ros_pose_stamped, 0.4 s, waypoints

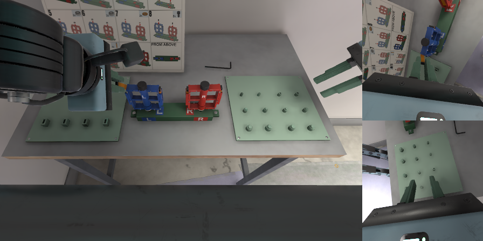R 493 -369 95, 0 62 -79, 100 1 0, 36. L 442 136 159, 56 -8 -83, -83 -1 -56, 11. Base. Head 0 60. Camera 190 0 441, 50 0 -87, 0 -100 0
right_pose: {position: {x: 0.4935, y: -0.3690, z: 0.0947}, orientation: {x: -0.666, y: -0.672, z: -0.230, w: 0.229}}
right_gripper: {position: 0.0359}
left_pose: {position: {x: 0.4416, y: 0.1358, z: 0.1587}, orientation: {x: -0.672, y: 0.679, z: -0.235, w: 0.176}}
left_gripper: {position: 0.0110}
base: {forward: 0.0000, left: 0.0000, turn_left: 0.000}
head: {pan: 0.001, tilt: 1.049}

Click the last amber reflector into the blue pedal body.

left_pose: {position: {x: 0.4419, y: 0.1342, z: 0.1506}, orientation: {x: -0.673, y: 0.679, z: -0.235, w: 0.176}}
left_gripper: {position: 0.0000}
head: {pan: 0.003, tilt: 1.048}
